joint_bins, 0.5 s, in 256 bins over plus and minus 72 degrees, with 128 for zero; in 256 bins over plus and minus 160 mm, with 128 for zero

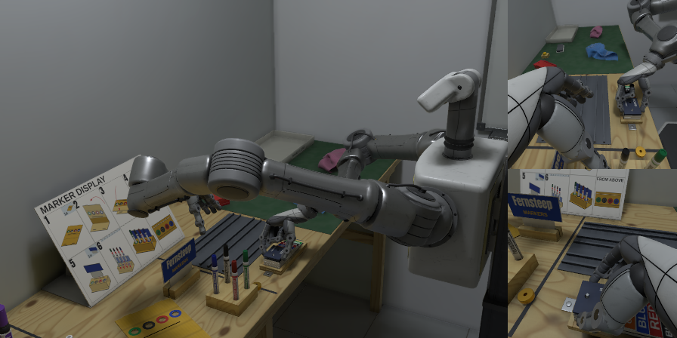R joints 67 40 -88 131 17 -71 132, 520 66 47, 0 54 -84, 100 -4 -2, 31, tips 13 16 134, 16 78 135, 7 49 68, -11 47 60. L joints 107 61 -132 74 0 71 111, 621 221 209, -47 -17 -87, -35 94 0, 104, tips 9 10 133, 25 -112 135, 7 -113 135, -11 -113 131. Torso joints 632. Base. Camera -185 1319 916, 48 -79 -39, -86 -51 -3

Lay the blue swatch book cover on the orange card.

127 128 128 127 127 129 128 38 128 128 128 128 128 128 128 128 128 128 128 128 128 128 128 128 128 128 128 255 128 128 128 128 128 128 128 128 128 128 128 128 128 128 128 128
